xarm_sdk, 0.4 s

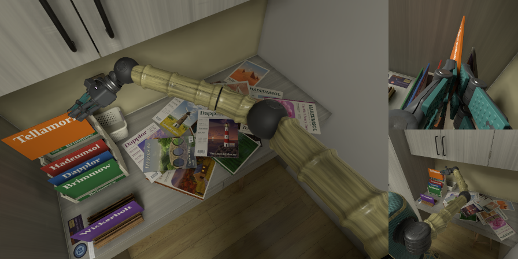R 941 257 371, -6 93 -35, 100 6 0, 4. Base. Camera 340 66 909, 52 -20 -83, -46 -89 -7
arm.set_servo_cartesian([941.3, 256.7, 371.2, 179.9, -69.5, 93.8])
arm.set_gripper_position(34)
base.move(0.0, 0.0, 0.0)

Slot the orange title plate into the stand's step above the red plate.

arm.set_servo_cartesian([941.9, 253.0, 359.8, 178.4, -70.9, 95.6])
arm.set_gripper_position(0)
